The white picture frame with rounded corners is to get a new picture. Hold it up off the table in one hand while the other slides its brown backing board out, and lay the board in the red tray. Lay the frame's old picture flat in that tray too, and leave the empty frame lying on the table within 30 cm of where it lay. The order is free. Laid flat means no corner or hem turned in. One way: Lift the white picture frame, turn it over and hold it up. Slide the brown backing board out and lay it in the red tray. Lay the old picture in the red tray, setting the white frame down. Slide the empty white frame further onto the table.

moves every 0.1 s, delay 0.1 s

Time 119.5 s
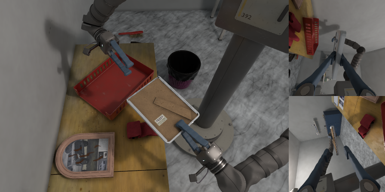C557 R491659383564525427483597519050e496577406 L535667334434487574508401490003e646652329

hold
hold
hold
hold
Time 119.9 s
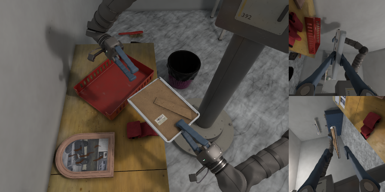C557 R494660381564524427484597518050e497578405 L535667334434488574508401491003e646651329

hold
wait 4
R510505489499500499500
R519509478498499498500
R527514469497499497500 L500499500
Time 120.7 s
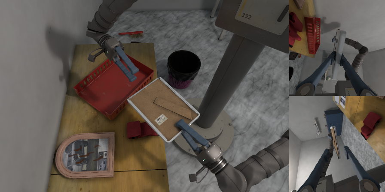C557 R495661380564524427484597518050e498578404 L535667334434488574508401491003e646651329

R529515466497499497500
R529517467497500497500
R527518470
R520522478499500498500
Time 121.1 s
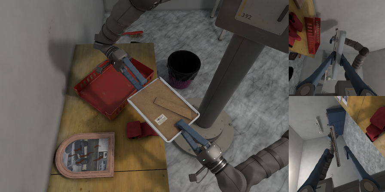C557 R505666368566519427488598514050e505585396 L535667334434488574508401491003e646651329

R511525488
R504528495
R501528500
R496522505
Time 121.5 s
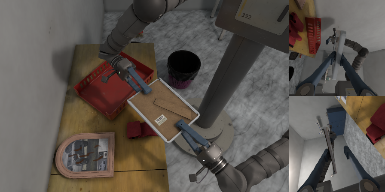C557 R508674365566518427489598514051e506593393 L535668334434490574506400492004e646651329

R492514510
R487508515
R485504517
R485503518
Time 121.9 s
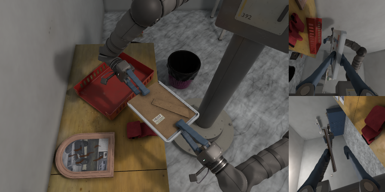C557 R505677368566517427489598514051e504596395 L535668334434491574506400493006e646651328

R486501517500500501474
R491490512501500501500
R496478506502500502500
R500467500504500503500 L500498501
